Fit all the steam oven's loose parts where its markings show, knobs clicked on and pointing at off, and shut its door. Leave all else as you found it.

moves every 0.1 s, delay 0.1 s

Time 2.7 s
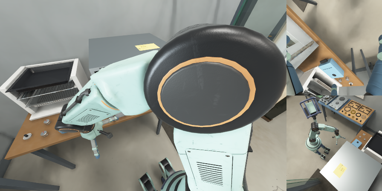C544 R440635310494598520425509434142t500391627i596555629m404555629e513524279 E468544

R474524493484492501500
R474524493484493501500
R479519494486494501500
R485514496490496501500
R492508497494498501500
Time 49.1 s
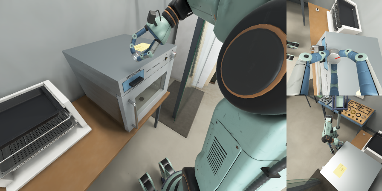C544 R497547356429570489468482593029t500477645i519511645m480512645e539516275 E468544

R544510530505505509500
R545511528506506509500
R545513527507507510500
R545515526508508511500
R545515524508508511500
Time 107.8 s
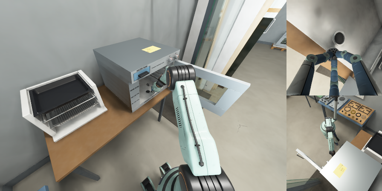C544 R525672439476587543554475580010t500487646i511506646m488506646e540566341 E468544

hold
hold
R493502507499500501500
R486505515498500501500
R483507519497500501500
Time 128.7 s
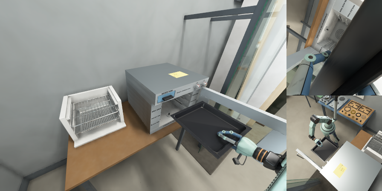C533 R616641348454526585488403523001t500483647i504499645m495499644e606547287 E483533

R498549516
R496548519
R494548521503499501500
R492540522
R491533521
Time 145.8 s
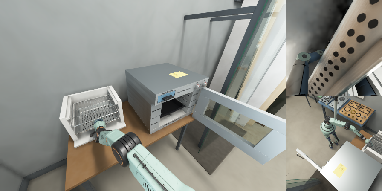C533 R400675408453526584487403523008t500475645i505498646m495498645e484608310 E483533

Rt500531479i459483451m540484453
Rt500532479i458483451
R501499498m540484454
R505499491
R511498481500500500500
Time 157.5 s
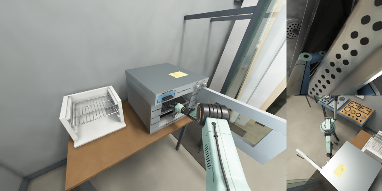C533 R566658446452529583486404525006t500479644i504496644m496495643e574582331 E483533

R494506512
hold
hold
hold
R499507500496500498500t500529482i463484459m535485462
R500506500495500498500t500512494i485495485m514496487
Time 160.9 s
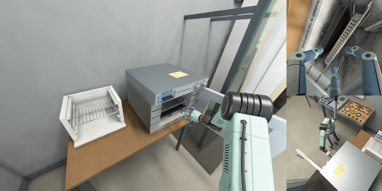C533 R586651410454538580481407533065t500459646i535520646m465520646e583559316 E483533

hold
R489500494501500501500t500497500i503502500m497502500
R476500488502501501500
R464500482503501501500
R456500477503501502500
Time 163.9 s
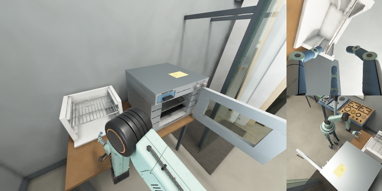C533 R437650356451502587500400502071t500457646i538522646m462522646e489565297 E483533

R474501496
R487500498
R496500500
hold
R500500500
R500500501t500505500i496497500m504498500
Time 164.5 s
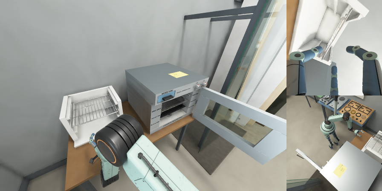C533 R429651355451500587500400500071t500457646i538522646m462522646e485567294 E483533

R496499509
R491499518m504498500
R485500529t500505500i496498500m504497500
R480500538t500505500i496498500m504497500
R477500542i496498500
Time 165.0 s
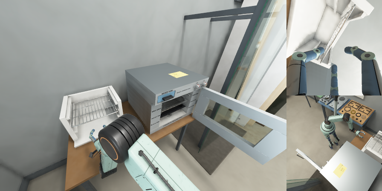C533 R423651367451500587500400500058t500464646i533519646m467519646e486571298 E483533

R478499542t500505500i496498500m504498500
R478500541500499500500t500505500i496498500m504498500
R478500541i496498500m504498500
R477499541t500505500i496498500m504498500
R478499540t500504500i496498500m504498500
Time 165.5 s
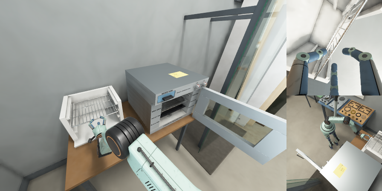C533 R410650390451500587500400500046t500471646i527516646m472516646e486582305 E483533

R481500535t500504500i496498500m504498500
R483500531t500504500i496498500m504498500
R486501526t500504500i496498500m504498500
R489501519t500504500i496498500m504498500
R492501514t500504500i496498500m504498500
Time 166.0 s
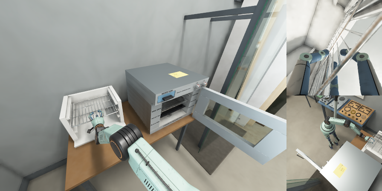C533 R401650406451500587500400500033t500477646i522513646m478513646e485595309 E483533

R495501509t500504500i496497500m504498500
R498501504t500504500i496497500m504498500
Rt500504500i496497500m504497500
Rt500504500i496498500m504497500
Rt500504500i496498500m504497500
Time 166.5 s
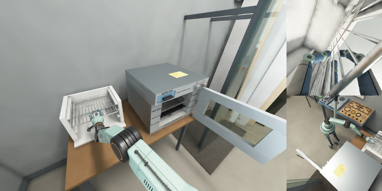C533 R400651408450500587500400500021t500483646i516509646m483510646e485598309 E483533

Rt500504500i496498500m504498500
Rt500504500i496498500m504498500
Rt500499500i496498500m504498500
Rt500499500i496497500m504497500
Ri495497500m504497500
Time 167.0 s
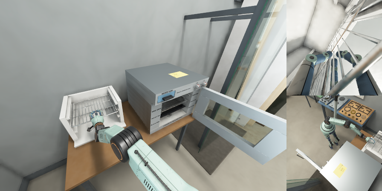C533 R400651408450500587500400500013t500485647i512507647m488507647e485598309 E483533

Ri495497500m505497500
Ri495496500m500500499
Ri494496499m499500499
R500500500502500501500t500516492i482488486m518488487
R500499501504500502500t500529482i467480467m534479470
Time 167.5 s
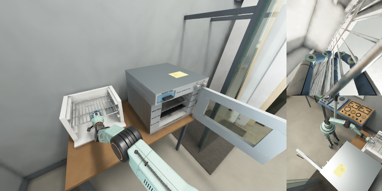C533 R400651408450500587501400500008t500484647i506505648m490506646e485598309 E483533

R500498501505500502500t500538470i461476449m541476453
R500496500506500503500i462477451
R500495500506500504500i462477452
R500494500505500504500t500536472m538477455
R500496499504500502500
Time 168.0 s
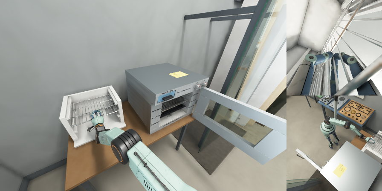C533 R400649408451489586506401491001t500487645i504504645m495504644e484603310 E483533

R500497500504500502500
hold
hold
hold
R500498499
R501498498
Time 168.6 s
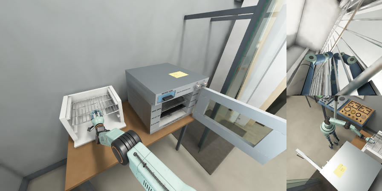C533 R400649408451486586507401488001t500487645i504504645m495504644e484605310 E483533

R505498490
R511498481
R517497471
R521498462
R524498456
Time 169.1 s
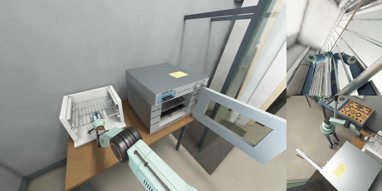C533 R406649398451486586507401488001t500487645i504504645m495504644e485592307 E483533

R526499453
R527499451
R527499450
R527498451
R527499452
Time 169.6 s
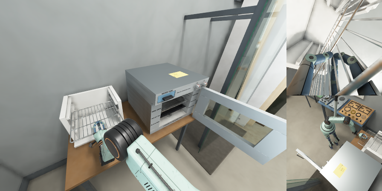C533 R420649372450487586507401488001t500487645i504504645m495504644e485577301 E483533

R528499451
R527499452
R527500452
R527497454
R527484463
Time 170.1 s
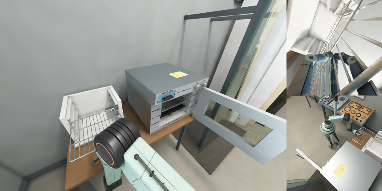C533 R436648345450487586507401488001t500487645i504504645m495504644e482570292 E483533

R527469476
R525456493502500501500
R522450504
R520447511502499501500
R519447513
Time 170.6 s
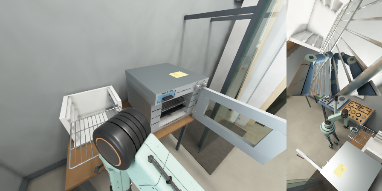C533 R448631338450487586506401488001t500487645i504504645m495504644e492553288 E483533

R519447513
R519447513502499502500
R520449514
R521449516502499501500
R524451517502499501500
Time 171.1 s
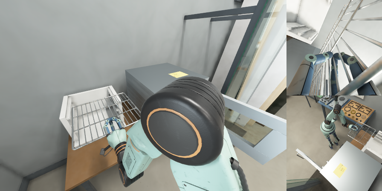C533 R459600347448486584507401488001t500487645i504504645m495504644e525527277 E483533

R528454518
R532459519502499501500
R536464521
R542473523
R547480524
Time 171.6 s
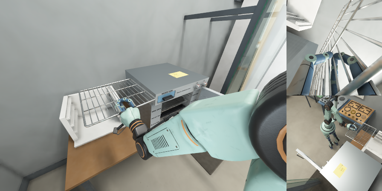C533 R476578358446485583508401488001t500487645i504504645m495504644e545519262 E483533

R549489523
R550494521
R552498519
R553500517
R554502514
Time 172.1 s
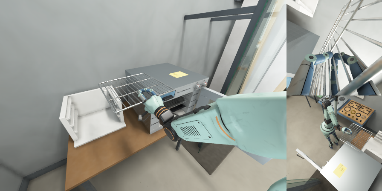C533 R501574368446485583508401488001t500487645i504504645m495504644e547518259 E483533

R554501511
R554501508502502501500
R555500504
R555500500501502501500
R555499497501502501500
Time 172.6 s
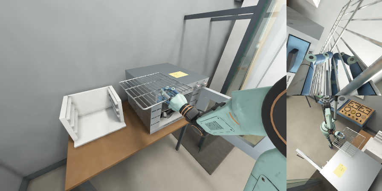C533 R535576374447486584508401488001t500487645i504504645m495504644e549520267 E483533

R554498494502503501500
R554498491
R553497487502503501500
R552496483502503502500
R550495480502503502500
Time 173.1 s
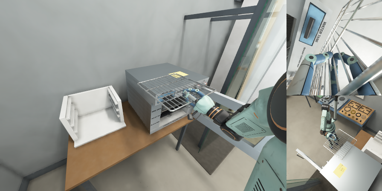C533 R562576369450486585507401488001t500487645i504504645m495504644e555521270 E483533

R550496478502504501500
R550497476502504501500
R548500476502504501500
R548503475502504501500
R547508475502503501500
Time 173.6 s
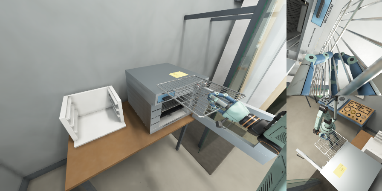C533 R590575357455486588507401488001t500487645i504504645m495504644e564522271 E483533

R546515476502503501500
R544523479502504501500
R540532483
R533539489503502500500
R524546497
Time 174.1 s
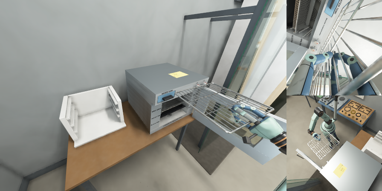C533 R616588343460486591506401487001t500487645i504504645m495504644e589531275 E483533

R516551504
R505550513501498501500
R496550521501496501500
R488546527501496501500
R483541531501495500500
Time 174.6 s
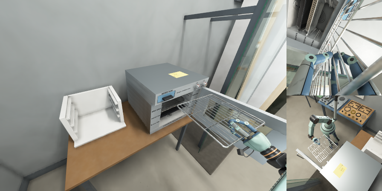C533 R621612348458485589507401486001t500487645i504504645m495504644e606545284 E483533

R481532531501495500500
R482524529501497501500
R485515524501498501500
R488507518
R494501509
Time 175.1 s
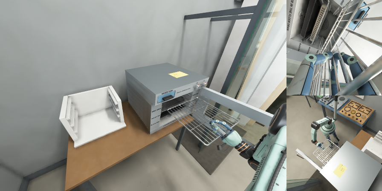C533 R612630364451485586508401487001t500487645i504504645m495504644e608559298 E483533

hold
R500498499
hold
hold
hold
hold
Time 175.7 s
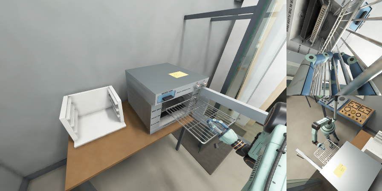C533 R610630366451485586507401487001t500487645i504504645m495504644e607559300 E483533

hold
R499498500
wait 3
R498498504502499501500
R496498509
R495498512
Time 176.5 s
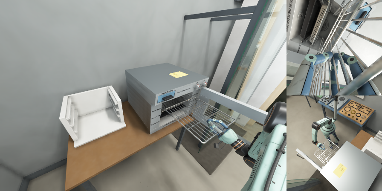C533 R610630367451485586508401487001t500487645i504504645m495504644e607559300 E483533

R495498512502500501500
R494499512
R493500513
R493500513
R493499513501500501500
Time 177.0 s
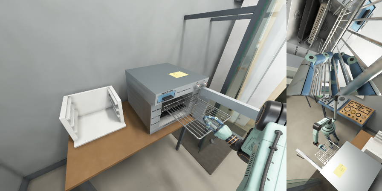C533 R606630374450484585508401487001t500487645i504504645m495504644e603561305 E483533

R493500513
R492501513500500500500
R492501514499500500500
R491500514500500500500
R490500516
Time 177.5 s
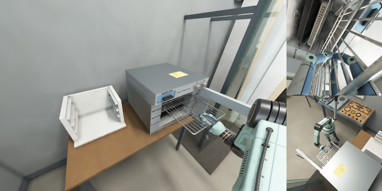C533 R602631382450487586507401489001t500487645i504504645m495504644e599561308 E483533

R490500519
R487500523
R484500527
R481500533
R478500539
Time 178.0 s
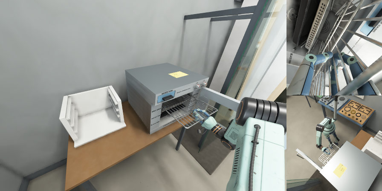C533 R595631393450487586507401489001t500487645i504504645m495504644e595563313 E483533

R477500540
R477499541
R477498541
R477499541
R477499540
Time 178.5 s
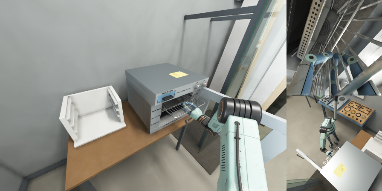C533 R583631415450486585507401489001t500487645i504504645m495504644e585568321 E483533

R478499540
R480499537500501500500
R481499534
R482498532499501499500
R482499531
